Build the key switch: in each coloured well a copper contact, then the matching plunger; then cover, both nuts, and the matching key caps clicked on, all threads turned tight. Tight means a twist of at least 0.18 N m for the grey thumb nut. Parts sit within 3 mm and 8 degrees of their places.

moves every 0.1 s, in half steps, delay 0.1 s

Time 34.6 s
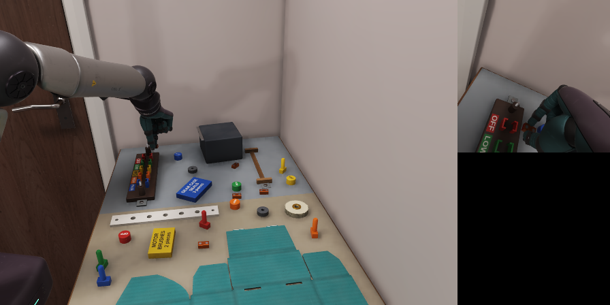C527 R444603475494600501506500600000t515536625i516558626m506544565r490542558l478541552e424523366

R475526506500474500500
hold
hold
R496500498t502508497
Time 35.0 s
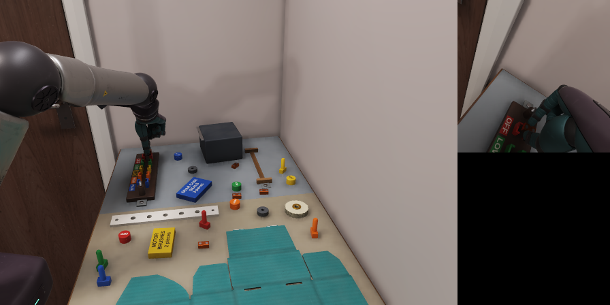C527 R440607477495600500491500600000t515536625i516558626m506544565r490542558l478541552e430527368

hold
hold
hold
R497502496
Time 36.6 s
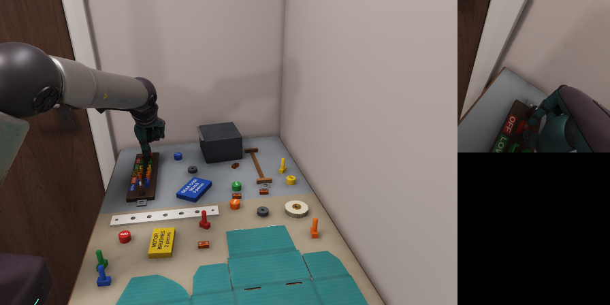C527 R439609476495600500491500600000t516536624i516559626m506544565r490542558l478541552e431527368

R498492499
R498490499
R498490499
hold
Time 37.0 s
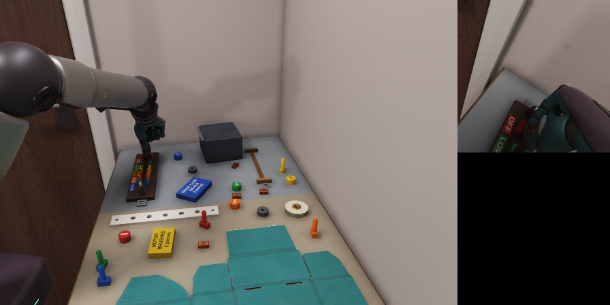C527 R440608476495600500491500600000t515536624i516558625m506544565r490542558l478541552e430527368

R496498498
R496502498
R496506498
R498506499
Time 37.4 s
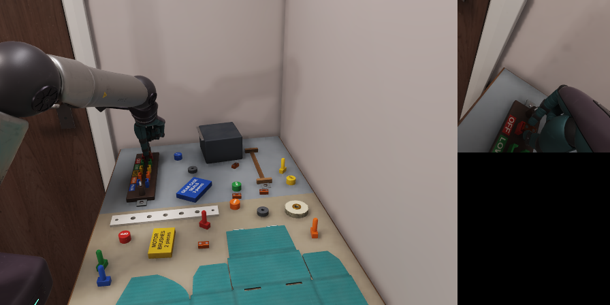C527 R439608476495600500491500600000t515536624i516558625m506544565r490542558l478541552e430527367

hold
hold
hold
hold
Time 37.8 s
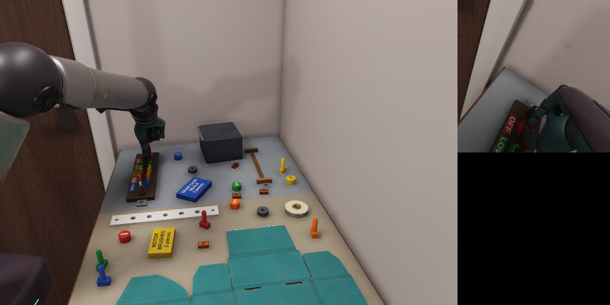C527 R439609476495600500491500600000t515536624i516558625m506544565r490542558l478541552e431527368

R496500498
R496502498
R496504498
R499508497
R499510497
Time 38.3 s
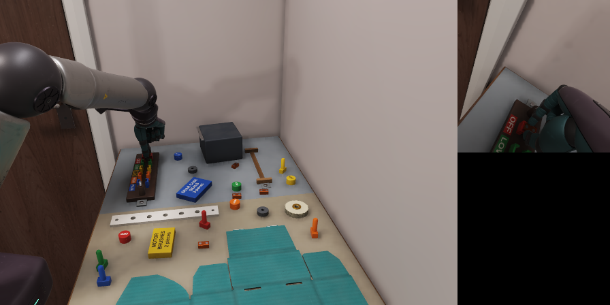C527 R439609476495600500491500600000t515536624i516558625m506544565r490542558l478541552e431528368

R499512497
R496510498
R496510498
R496508498
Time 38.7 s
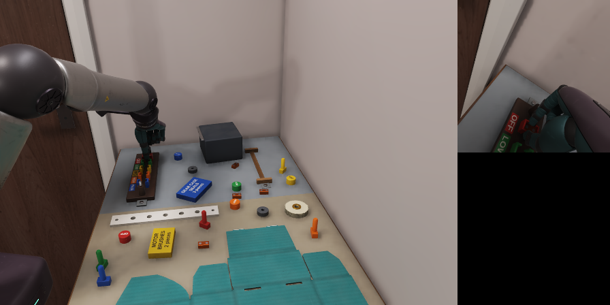C527 R439611476495600500491500600000t515536624i516558625m506544565r490542558l478541552e431528368

hold
R498502499
hold
hold
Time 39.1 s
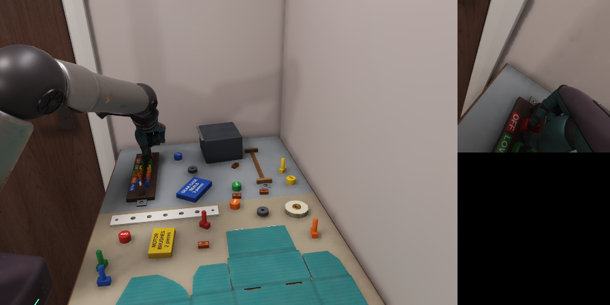C527 R439613476495600500491500600000t515536624i516558625m506544565r490542558l478541552e432528368

Rt501504499i501496499
Rt500501500i500501500
Rt500498500i500502500
Rt500496500i499504500
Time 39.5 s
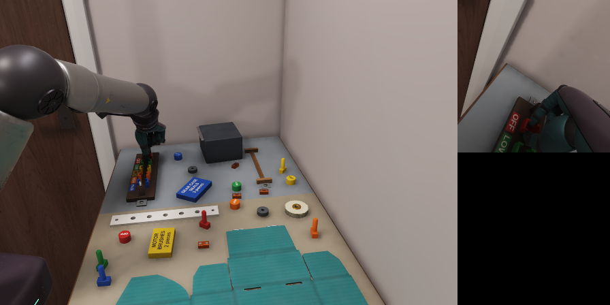C527 R439613476495600500491500600001t515535624i516559625m506544565r490542558l478541552e432528368

Rt500495500i499505500
hold
Rt500497500i499506500
Rt500497500i499507500
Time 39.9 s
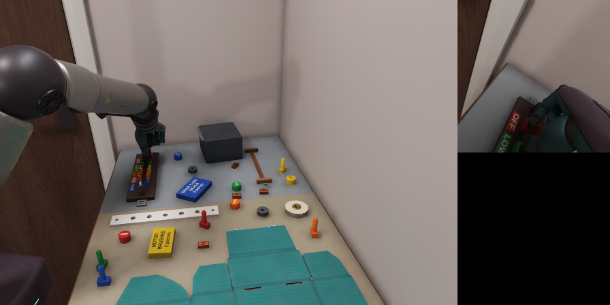C527 R439613476495600500491499600005t515532624i516559625m506544565r490542558l478541552e432528368

R497500501498500499500
Ri499508501
Ri499509502
Rt501496501i499510502
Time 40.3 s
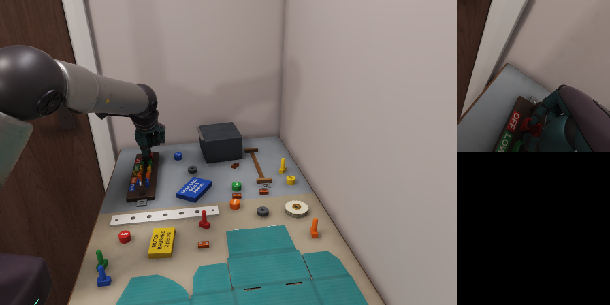C527 R439613476495600500491499600006t514531624i516560624m506544565r490542558l478541552e432528368

R497496501
R497488501i498511501
R496478503
R496464503t500496501i498511501
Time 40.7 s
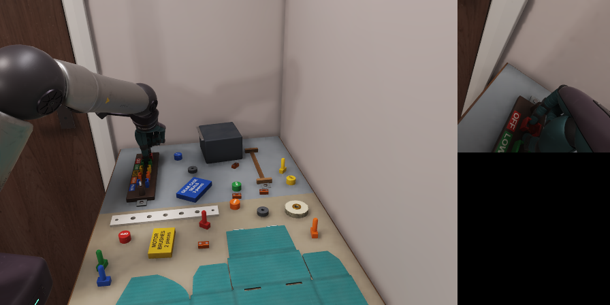C527 R439612476495600500491500600007t515531624i516561625m506544565r490542558l478541552e431528368

R503454488i498511502
R518446462t500501500
R538444427i499505500
R554452393500502500500i501495499m500500502r500500502l500500502
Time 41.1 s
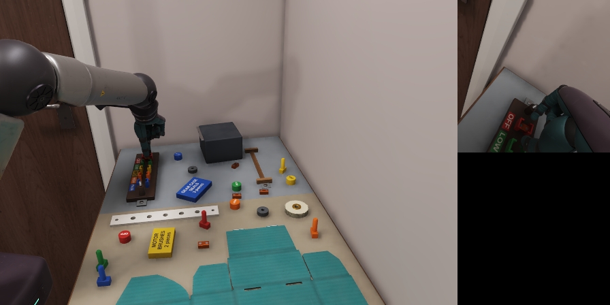C527 R441605473495600499491500600015t515528625i514572627m506544565r490542558l478541552e430526366

R564464369i501492499m500500506r500500504l500500503
R571474359m500501505r500498506l500499503
R572482355m500500504l500499502
R572488355501502503500m500500502r500498503l500500502e490498397
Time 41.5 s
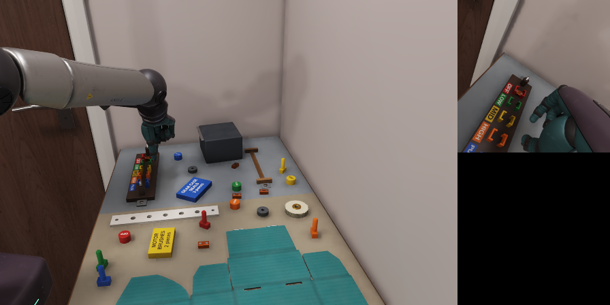C527 R450600456496600500492500600010t515529625i515566626m507544569r490542562l478541555e427522350

R572494355m500500502r500500502l501500502e490504402
R572498352m500500502r500500502e488508405
R573502353500502500500m500500502l500500501e486510413
R573504353m500500502l500500501
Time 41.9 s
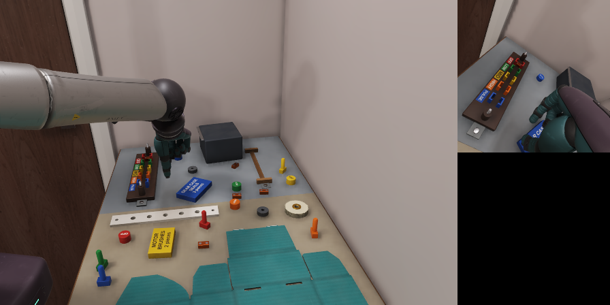C527 R464598429495600501493499600010t515529625i515565625m507544572r490540565l479540558e425522333

R573510353
R573516353499502502500
R569524358l501499501
R564532369
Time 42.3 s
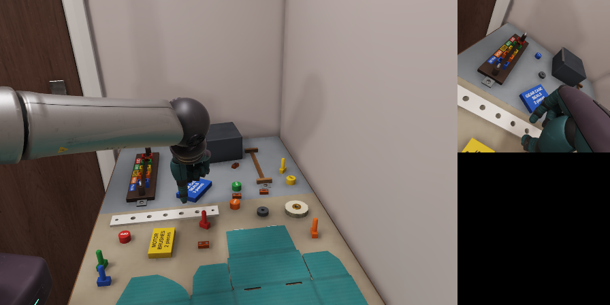C527 R477600405494600501494499600010t515529625i515565625m507544574r490540566l478540558e424525320

R552538392
R538544423
R523538453500502500500
hold
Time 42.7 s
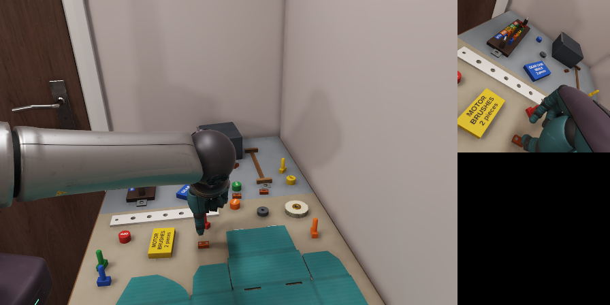C527 R485607389494600501494499600010t515529625i515565625m507544574r490540566l479539559e425530312

hold
hold
hold
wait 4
R498500499
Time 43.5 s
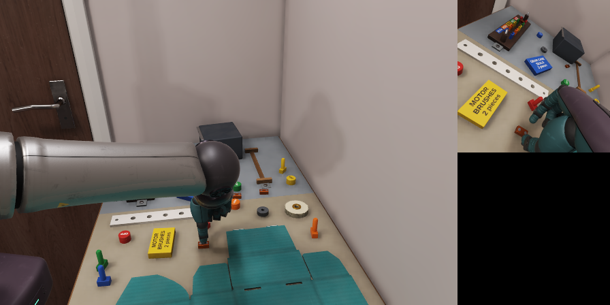C527 R486609387494600501495499600010t515529625i515565625m507544574r490540566l479539559e426531310

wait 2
R498514499
R496530500
R496538498
R498534499
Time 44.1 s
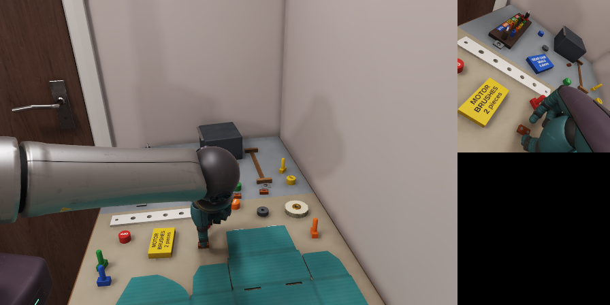C527 R486612387494600501495499600010t515529625i515565625m507544574r490540566l479539559e427532310

R498522499
hold
hold
hold
Rt500505500i501495500
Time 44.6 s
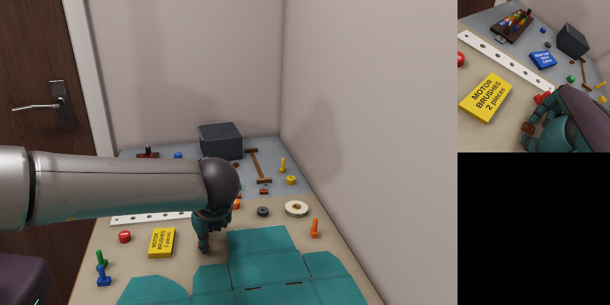C527 R486615387494600501495499600010t515529625i515565625m507544574r490540566l479539559e429533309

hold
Rt500506500i501495500
R496502500t500507499i500495500
Rt500507499i500495500
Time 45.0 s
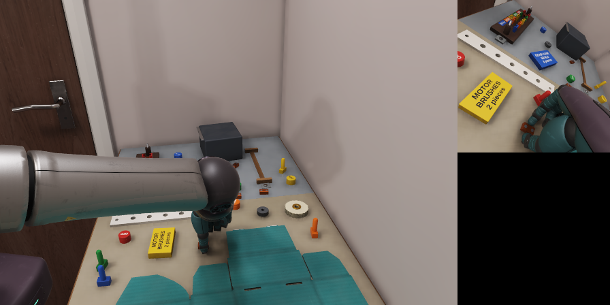C527 R486615387494600501495499600004t515532625i516559626m507544574r490540566l479539559e428533309

Rt500505499
Ri501497499r500500499
Rm500500498r500500498l500500499
Rl500500498
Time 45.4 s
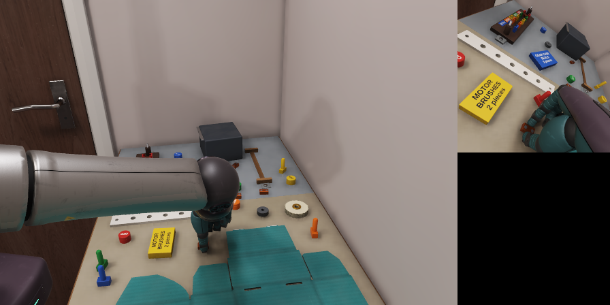C527 R486615387494600501495499600002t515534625i516558626m507544574r490540566l479539559e428533309

Rm500500497r500501498
R498504499
R498508499
R498510499
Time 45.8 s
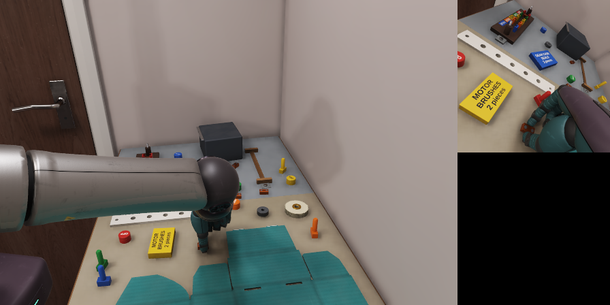C527 R486615387494600501495499600002t515534625i516558626m507544571r490541563l479539557e428533309

hold
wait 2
R497502501t501507498i500494498m500500499r500500498l500501498
R497494501t501508497i501493497m500500497r500500497
R497486501t501509497i501492497l501501498
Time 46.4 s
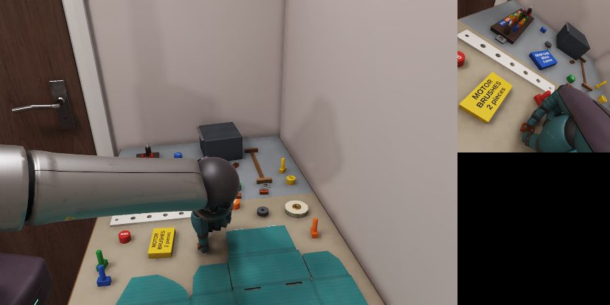C527 R486615387494600500495499600002t515534625i516558626m507544570r490541563l478540557e429533310

R495474502m500500497r500500497l501501498
R487452514500498500500i501492498m500500497l500501498
R473436533
R450432562t501508498r500501498l500500498
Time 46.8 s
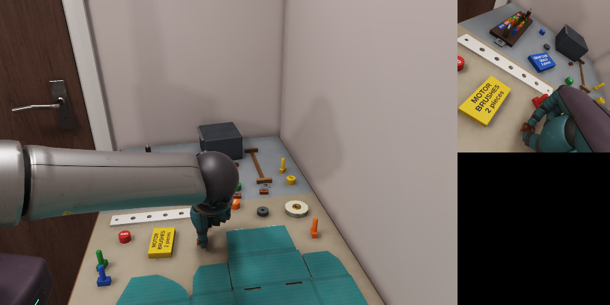C527 R486612388494600501495499600001t515535624i516558625m507544566r490541559l479541554e427532310

R429438588500498500500
R415452607
R408466617500498500500
R403480622500498500500
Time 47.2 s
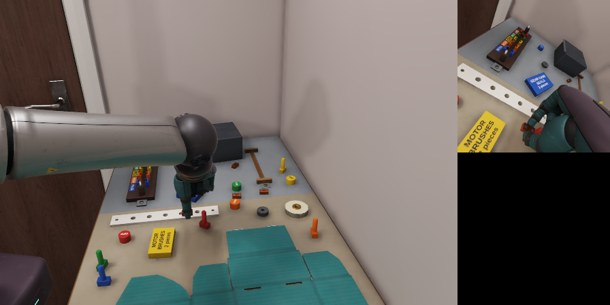C527 R478603398494600500494499600001t515535624i516557626m507544565r490542558l478541552e422525316

R400490623500496500500
R401500621
R402508619500498500500
R408518611500498500500
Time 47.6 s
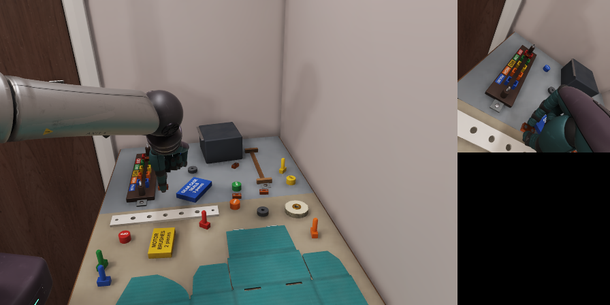C527 R461600420494600500492500600001t515535624i516557626m507544565r490542557l478541552e419520326

R418524600
R437530576
R456532550
R476524526
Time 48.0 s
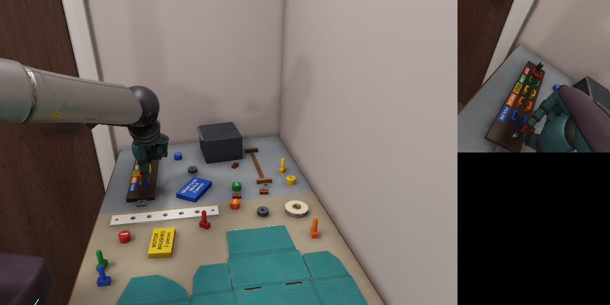C527 R447604437494600499491500600001t515535624i516557626m507544565r490542557l478541552e421519337

R488514510
hold
hold
hold
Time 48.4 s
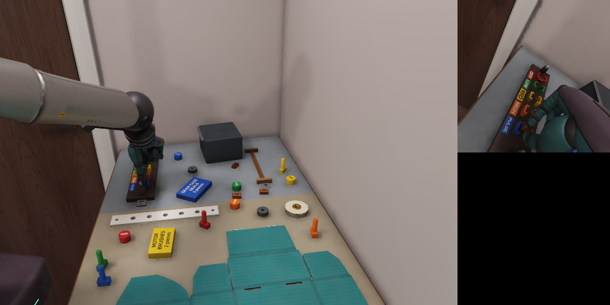C527 R445607441494600499491500600001t515535624i516557626m507544565r490542557l478541552e422520339

hold
R497500501501498503500
R497502501
R497504501501498503500
R498506499
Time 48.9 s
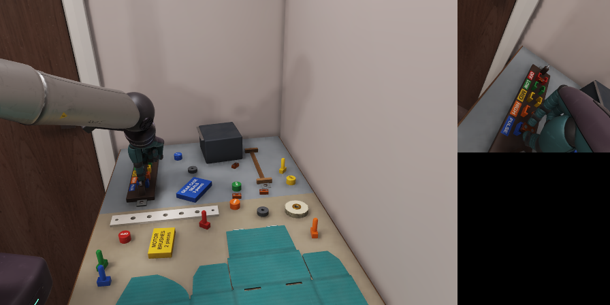C527 R444607441493600500491500600001t515535624i516557626m507544565r490542557l478541552e423520339

R498506499
R498508499
hold
hold
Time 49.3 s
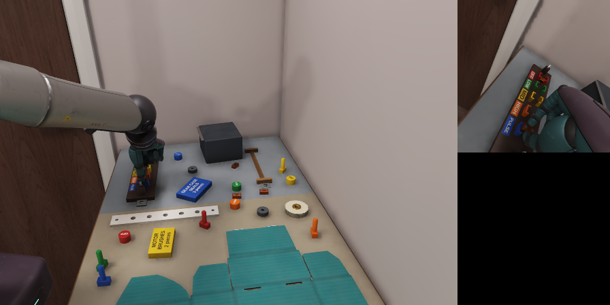C527 R444608441492600500490499600001t515535624i516557626m507544565r490542557l478541552e424521339

hold
hold
hold
R497504496
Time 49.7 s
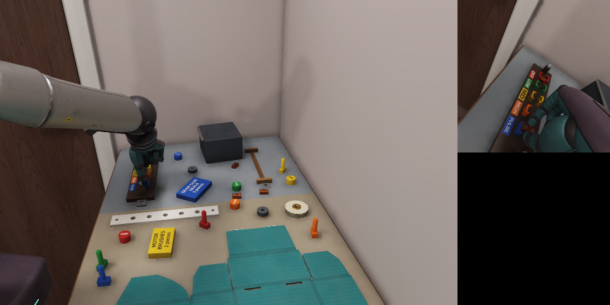C527 R444609441492600500490499600001t515535624i516557626m507544565r490542557l478541552e425521339

R497506496
R499510497
R498510499
R498512499
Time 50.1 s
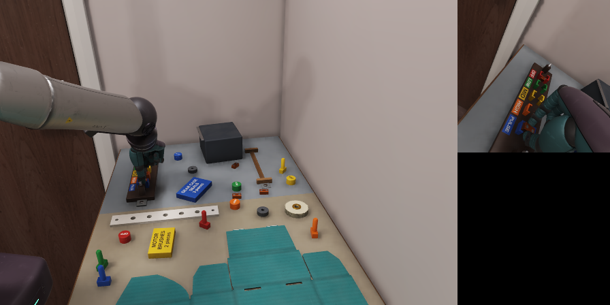C527 R445609441492600500490499600001t515535624i516557626m507544565r490542557l478541552e425521339

R498514499
R498514499
R498512499
hold
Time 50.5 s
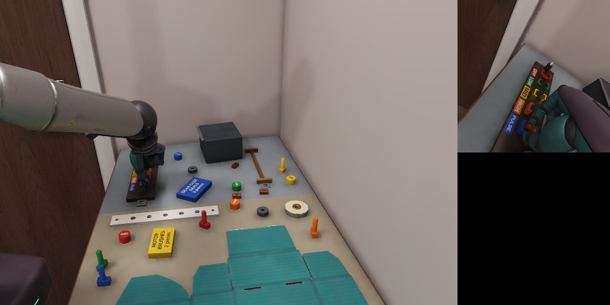C527 R444611441492600500490499600001t516535624i516557626m507544565r490542557l478541552e426522340

hold
Rm500500499r500501500
hold
Rt500505499
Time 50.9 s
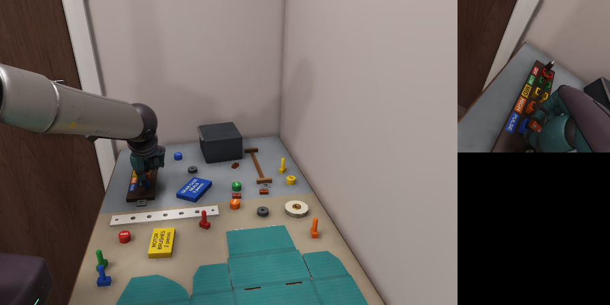C527 R444613441492600500490499600000t516539624i517552624m507544565r490542557l478541552e427522340

Rt499504499i500498499
Rt500501500i500499500
Rt500498500i500501500
Rt500496500i500503500
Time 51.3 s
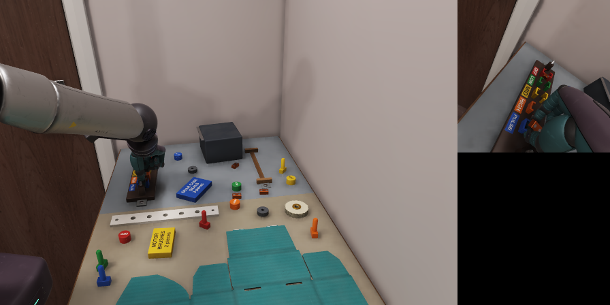C527 R444613441492600500490499600000t516539624i517552624m507544564r490543557l478541552e427522340

Rt500494500i499506500
Rt499489500i498513501m500498503r500500502l500499503
Rt499487501i498514501m500497504r500498506
Rt499487501m499500507
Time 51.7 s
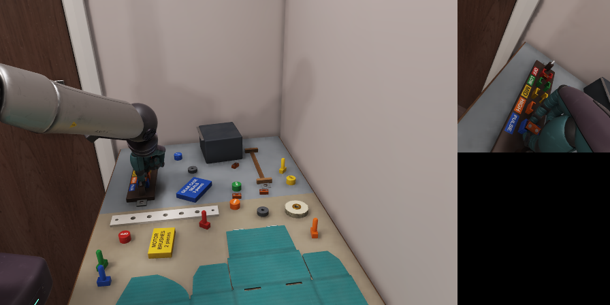C527 R444613441492600500490499599002t516534623i516559624m507543566r490542559l478540553e427522340

Rt499486501i499509501r500500503l501498503
Rt499486501i499506501r500500502l501498503
Rt500486502m500500502r500500502
Rt500491502i499500501m500500503r500499503l500501503
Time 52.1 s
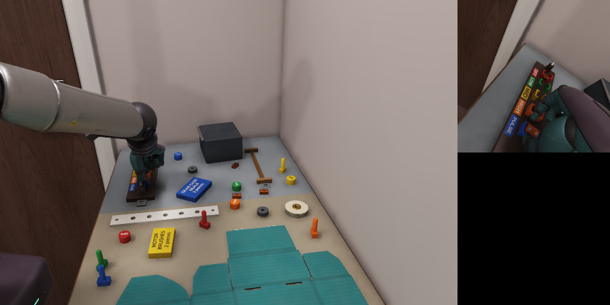C527 R444612442492600500490500599011t515531623i515569625m506543572r490541564l479538557e427522341

R501500489t500500501i500497500m500500502r500499501l500501502
R500494491t501505499i501492498m500501498r500500497l500501499
R502488492t501502499i501493498m500500497r500500497
R500482496t500498500i500497499m500500497r500500497l501500497
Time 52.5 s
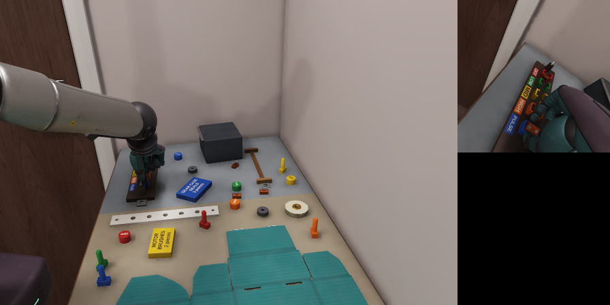C527 R444612441492600499490500599006t515534623i515567625m506543573r490540565l479539559e426522340

R499478497t500496501m500500497r500501498l500501498
R499482497t499491502i499503501m500500502r500500502l500500502
Rt499491502m500500505r500500502l500499502
Rl500499503
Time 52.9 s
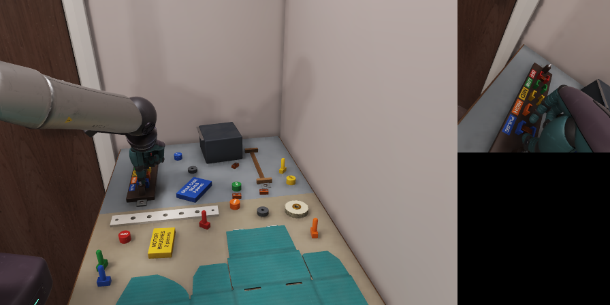C527 R445609441492600500490499600009t515530624i515565625m506543571r491540563l479539557e425521339

Rt500495501r500500502
hold
Rt500496500
R497494496
R497486496
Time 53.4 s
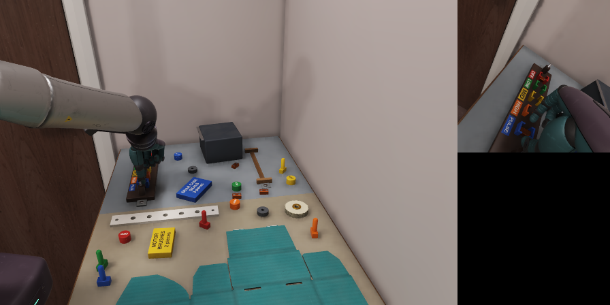C527 R445609441492600500490500600012t515527624i515566625m506543574r491540566l478539559e425521339

R497476496
R496472498
R498468499
R498468499t501502500
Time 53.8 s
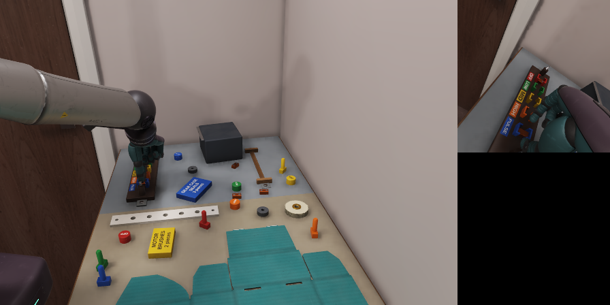C527 R444606441492600500490499600016t515524624i515566625m506543575r491540566l478539559e423520339

R498472499t501503500
Rt500503500
hold
hold
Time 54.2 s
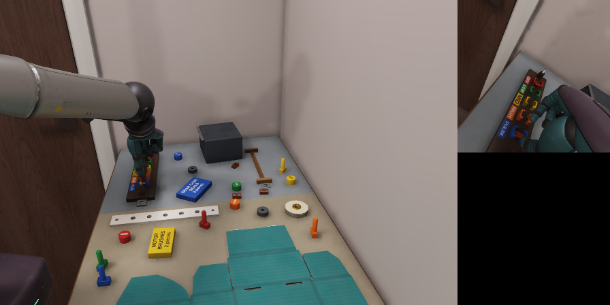C527 R444602441492600500490499600013t515527624i515566625m506543575r491540566l478539559e421519338

hold
R497506496501498498500t500504500i500497500
R497514496501496498500t500505499i500497499m500500499
R497520496501496498500t500503500i500497500m500501500
R497522496501496498500t500503499i500498499m500500499
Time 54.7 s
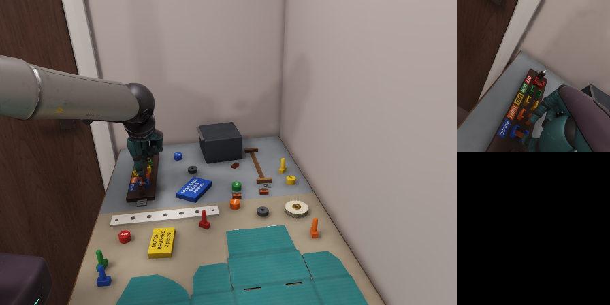C527 R444603441493600500489499599008t515531624i515564625m506543574r491540566l478539559e422519338

Rt500500501i500499501m500500501
R499508497501498498500t500503500i500498500m500500499
Rt500499500i500500501m500500501
Rt500499500
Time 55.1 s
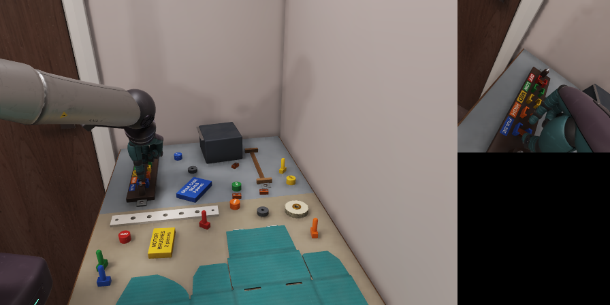C527 R444605441493600500487499599006t515532624i515563625m506543574r491540566l478539559e423520338

Rm500500501
R496498498
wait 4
R496500498
R496504498
R497510496
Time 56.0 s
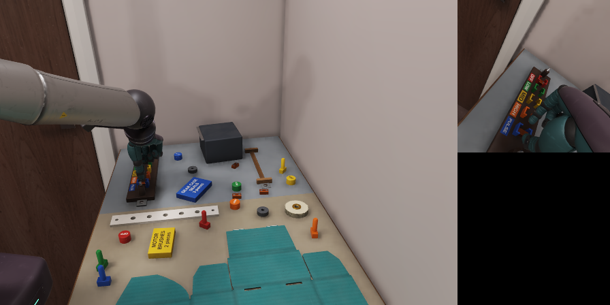C527 R444606441494600500487499599007t515531624i515563626m506543575r491540566l478539559e423520338

R499512497
R499514497
R498514499
R498514499
